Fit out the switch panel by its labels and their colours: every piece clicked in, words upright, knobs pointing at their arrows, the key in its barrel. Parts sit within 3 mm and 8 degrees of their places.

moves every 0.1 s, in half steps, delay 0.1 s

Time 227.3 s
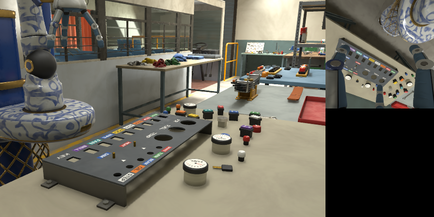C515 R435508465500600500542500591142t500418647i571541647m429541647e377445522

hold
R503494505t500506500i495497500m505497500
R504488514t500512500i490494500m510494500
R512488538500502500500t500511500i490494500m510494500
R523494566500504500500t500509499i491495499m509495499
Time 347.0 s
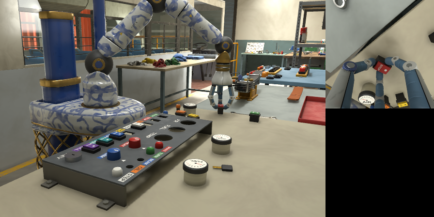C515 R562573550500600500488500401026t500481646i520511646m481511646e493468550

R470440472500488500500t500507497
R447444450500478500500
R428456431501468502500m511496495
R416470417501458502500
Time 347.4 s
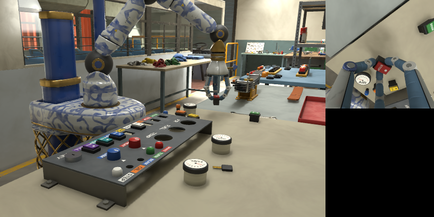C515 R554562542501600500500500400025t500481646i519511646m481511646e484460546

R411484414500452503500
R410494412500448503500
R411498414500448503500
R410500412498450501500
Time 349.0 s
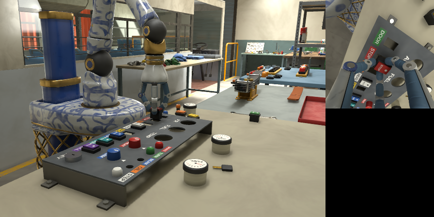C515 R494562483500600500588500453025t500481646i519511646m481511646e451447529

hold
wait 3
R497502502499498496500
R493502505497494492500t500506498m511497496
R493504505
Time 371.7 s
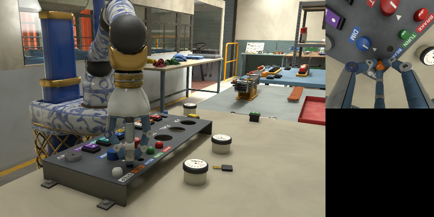C515 R484566393500600500593500463015t500484646i514508646m486508646e465490471

R500510500
hold
hold
hold
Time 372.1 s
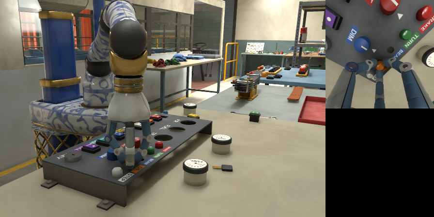C515 R484568393500600500593500463015t500484646i514508646m486508646e465491471

R500500500
R502502499t500506498i491496496m509495496
Rt500502499i497499499m503498499
Rt500499500i500501500m499500500
R500500500i501501500m499501500
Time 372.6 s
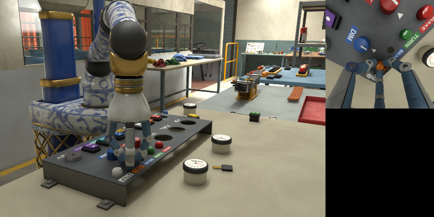C515 R484568393500600500593500463016t500484646i514508647m485508647e465491471

Rt500499500i501501500m499501500
Rt500498500i502501500m498501500
Rt500497500m498501500
Ri502502500
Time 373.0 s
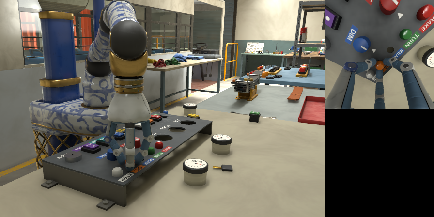C515 R484568393500600500593500463020t500482646i516509647m483509647e465491471

hold
Rm499501500
R500498500t500499500i501500500
R500488500
R500480500t500502501i497498500m503498500
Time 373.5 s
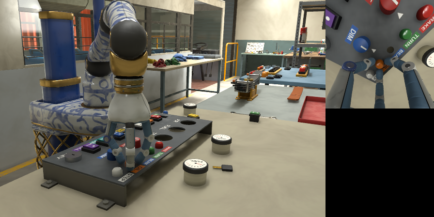C515 R484568393500600500593500463025t500480646i518511647m482510647e465491471

R498478501t500505501i495497500m505497500
R497482502t500505500i495497500m505497500
R498488501t500506499i495497499m506497499
Rt500506499i495497499m506497499
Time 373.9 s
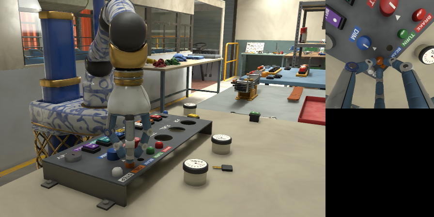C515 R484564393500600500593500463019t500482647i515509647m484508647e465490471

R500500500t500505500i496498500m505498500
Rt500503499i496498498m504498498
R498502501t500501500i499499500m501499500
R500506500t500502499i497498499m503498499
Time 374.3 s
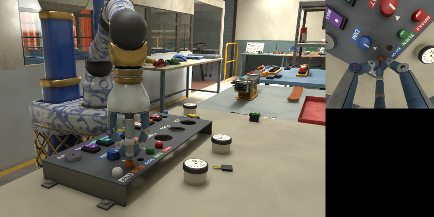C515 R484563393500600500593500463006t500489647i510506647m491506647e465490471

R500512500t500505498i494496497m506496497
R500522500t500501500i499500500m501500500
R500528500t500499501i502501501m498501501
R500536500i502502502
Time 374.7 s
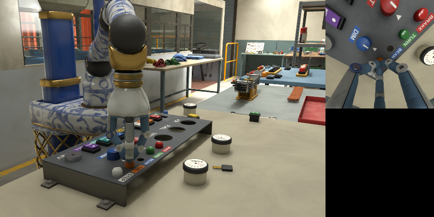C515 R484565393500600500593500463000t500491645i507504645m493503645e465490471

R500538500m497502502
Rt500501500
Rt500504498i498501500m502501500
Rt500507497i494498498m506498498
R498530501t500508496i492497497m508497497
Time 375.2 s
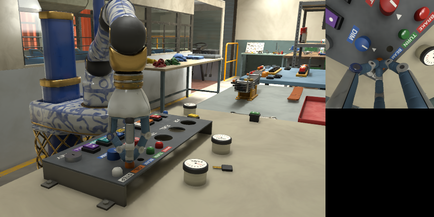C515 R484566393501600499593499463001t500490646i507503644m493502644e465490471

R503504505t500508496
R514478512t500505497i495499498m505499498
R540470535t500495500i504503501m498503501
R565474559t500479502i519511503m482511503
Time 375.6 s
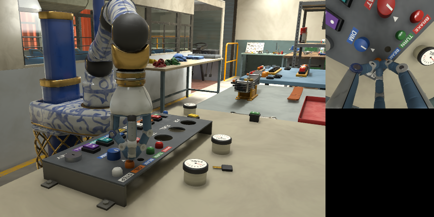C515 R486563394501600500593499463000t500492645i506503644m493503644e465489472

R583488571t500470502i528517503m472517503
R593494579t500473500i525515501m475515501e548464557
R596496583t500485499i515509500m485509500
R598498585
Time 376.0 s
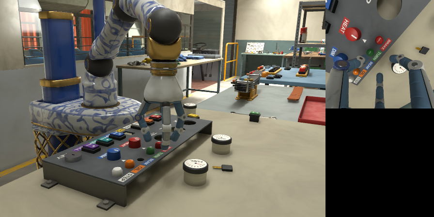C515 R504561410500600500593500463059t500461647i532519647m468519647e473480483

R595500582
R597500583
R597502583
R594504580
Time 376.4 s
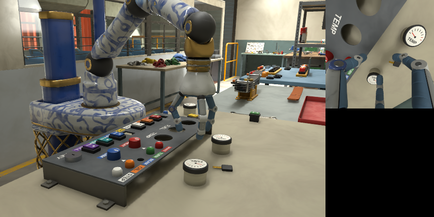C515 R523561426500600500593500463067t500458646i536521647m464521647e482476494

R585510574
R571516562
R545524539
R523528518
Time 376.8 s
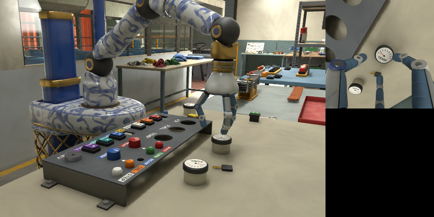C515 R542563443500600500593500463067t500458646i536521647m464521647e489477501

R509518506
hold
R498500501
hold
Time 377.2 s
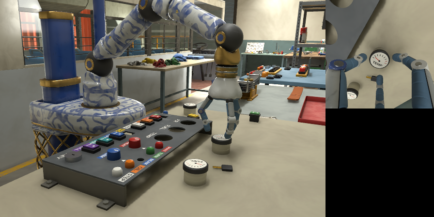C515 R544567445500600500593500463067t500458646i536521647m464521647e491478502

hold
hold
R500508500
R498516501
R498522501
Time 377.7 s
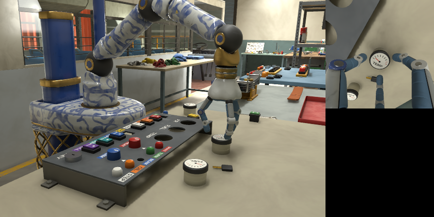C515 R544568445500600500593500463067t500458646i536521647m464521647e491478502

R500524500t500503500i498498500m503498500
R500520500t500505500i496497500m505497500
R500514500t500505500i496497500
R500506500t500505500i495498500m505497500
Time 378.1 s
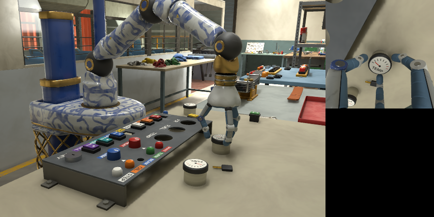C515 R544572445500600500593500463060t500461647i534519647m467519647e492480501

Rt500505500i495498500m505497500
Rt500505500i495498500m501500500
Rt500502499i497498499m503498499
R500498500t500505498i493496497m508495497
R500486500t500508498i489493496m512493496
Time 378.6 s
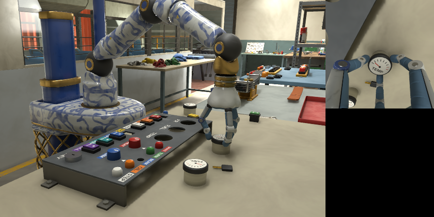C515 R544573445500600500593500463054t500465647i530518647m469518647e492480501

R500466500500502500500t500509498i489493496m512493496
R497438500500514500500i489494497
R496420501500528500500
R488420501500554500500
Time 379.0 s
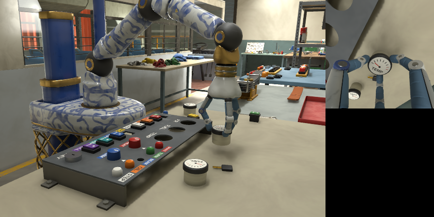C515 R543566445500600500591500459052t500466646i530517646m470517646e491478502

R477436499500576500500
R455462493500586500500e489474525
R430484491500592500500
R404498490500594500500
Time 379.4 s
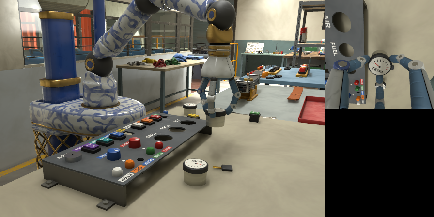C515 R538553444500600500560500420052t500466646i530517646m470517646e488472506

R386500485500596500500
R381498484500594500500
R389500486501590502500
R414508490501578502500
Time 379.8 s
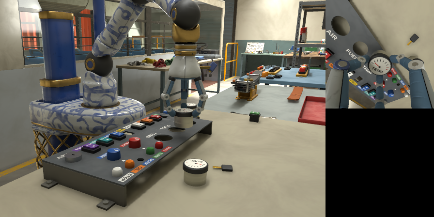C515 R513552441501600500486500401052t500466646i530517646m470517646e481464511

R441516493501560502500
R470526497500534503500
R489534498498514501500
R498524501
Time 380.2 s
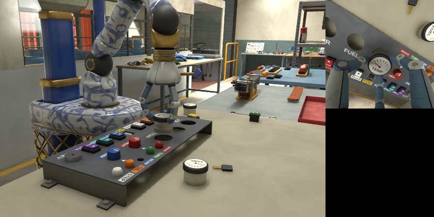C515 R502557440500600500451500413052t500466646i530517646m470517646e479462511

hold
hold
hold
hold
hold
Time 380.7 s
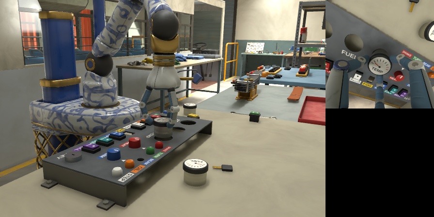C515 R502559440500600500450500413052t500466646i530517646m470517646e479463511

hold
R502504499503502500500
R503508498
R503510498503500500500
R500508500
R500508500
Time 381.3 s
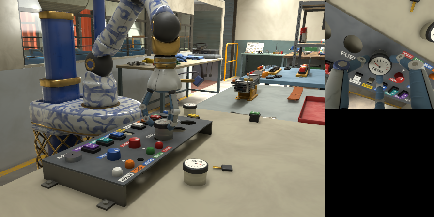C515 R502561439500600502450501414052t500466646i530517646m470517646e480464510

R500508500
R500506500
hold
hold
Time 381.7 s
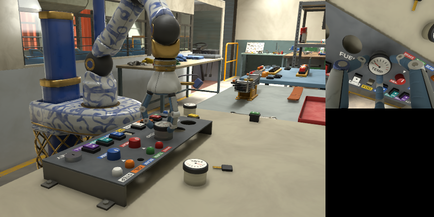C515 R502562439500600502450501414052t500466646i529517646m470517646e481465509

hold
R500506500
R500512500
R502518499
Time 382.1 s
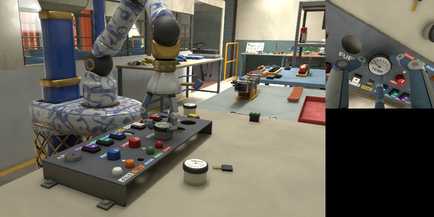C515 R502563439500600502450501414052t500466646i530517646m470517646e481465509

R502520499
R500518500
R500514500t500507498i492496498m509495498
Rt500502499i497498499m503498499
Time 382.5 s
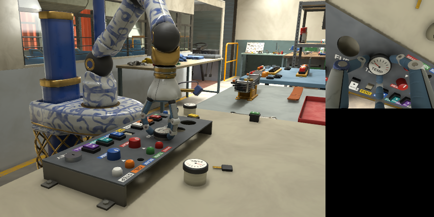C515 R502567439500600502450501414052t500466646i529517646m470517646e482466508

R502502499t500499500i501500500m499500500
Rt500499500i501500500m499501500
Rt500498500i502501500m499501500
Rt500498500i503501500m499501500
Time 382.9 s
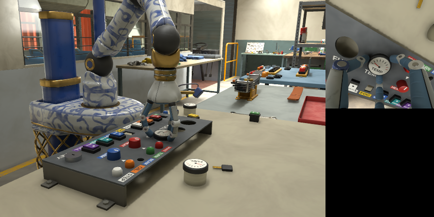C515 R502568439500600502450501414055t500464647i530518646m468518647e482467507

Rt500497500i503502500
Rt500498500i502501500
R500498500t500499500
R498490501
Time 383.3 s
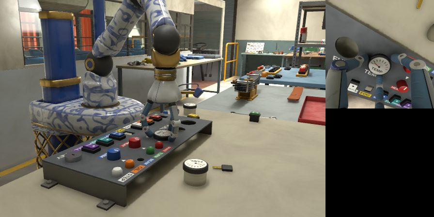C515 R502568439500600502450501414060t500461647i533519647m467519647e482467507

R498480501t500503500i498499500m503499500
R497478502497500500500t500508500i493496500m508496500
R497482502t500512500i490494500m511494500
Rt500512500i490494500m511494500
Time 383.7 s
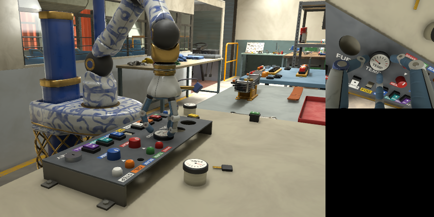C515 R502564440500600501450501414050t500466647i529517647m471516647e481465509

R500496500t500506500i495497500m502499499
Rt500504499i494497498m506497498
Rt500502500i498499500m503499500
R498502501t500504500i497498500m503498500
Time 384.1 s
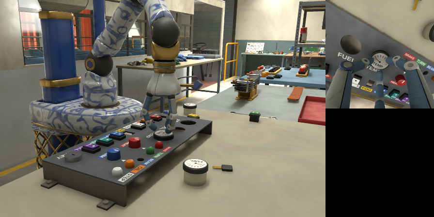C515 R502563440500600501450500414034t500475646i522513646m478513646e481464509

R500506500t500501500i499499500
R500512500t500505499i494496498m506496498
R500520500t500501500i499500500m501500500
R500526500t500503499i496498499m504498499
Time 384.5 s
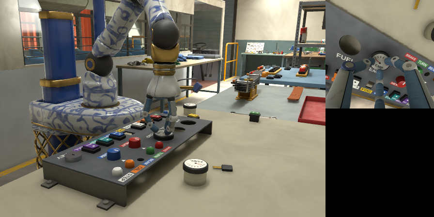C515 R502565440500600501450501414023t500480646i517510645m483510645e481465509

R500534500t500506498i493496497m507496497
R500534500t500507497i491495496m509495496
R500532497t500507498
Rt500504500i497497499m503497499
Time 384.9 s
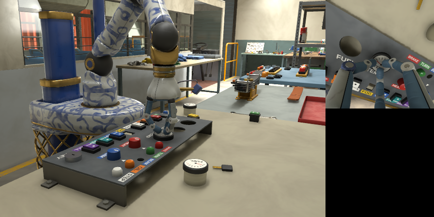C515 R502566441501600501450502413011t500484642i510507642m490507642e481465508

hold
hold
R496530491
R496532491
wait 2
R502504496
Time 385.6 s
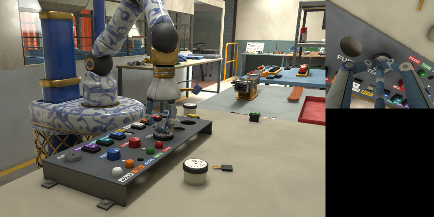C515 R502567441502600502450502413007t500484642i509505641m492505641e481465508

R511478505495500503500i500500501
R537472530497494502500t500498502i504503502m496502502e506486540
R563476561498486501500t500490503i511507504m489507504
R585488577498474501500t500485503i515509504m484509504
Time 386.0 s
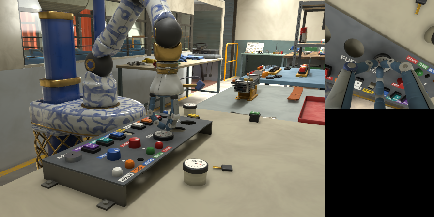C515 R505563443500600501451501413008t500486643i510506642m491505642e481464512

R592494584498462501500t500488502i513507503
R593498589500450500500
R593500589500444500500m497502501
R596500589502440499500
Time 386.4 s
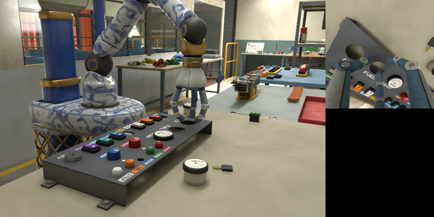C515 R524562461500600500476500403040t500471646i524514646m476514646e484462522

R596498589502440499500
R596500589502438499500
R593500589500440500500
R596500589500440500500
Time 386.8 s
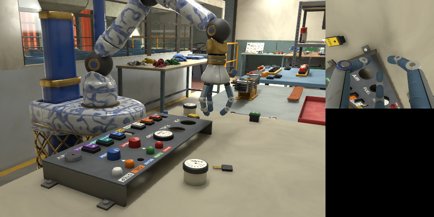C515 R545561480500600500522500402042t500470647i525515647m475515647e488464528

R596500589500440500500
R594500587502440499500
R594500587502440499500
R596504589502444499500
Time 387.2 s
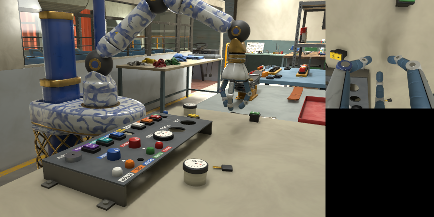C515 R565561500499600500562500421042t500470647i525515647m475515647e496470532

R592508587502450499500
R583514578500460497500
R569520566500472497500
R545528542500486497500
